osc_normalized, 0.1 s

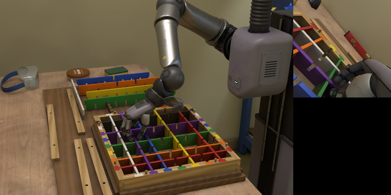R 502 126 71, 11 2 -99, 99 -3 11, 11, tips 13 27 104, 20 51 105, 5 51 105, -8 33 55. Base. Camera 753 1100 636, -26 -88 -40, -96 28 0

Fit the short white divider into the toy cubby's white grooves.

[0.032, -0.101, 0.052, 0.000, 0.000, 0.000, 0.73, 0.000, 0.000, 0.000, 0.000, 0.000, 0.000, 0.000, 0.000, 0.000, 0.000, 0.000, 0.000, 0.000, 0.000, 0.000]
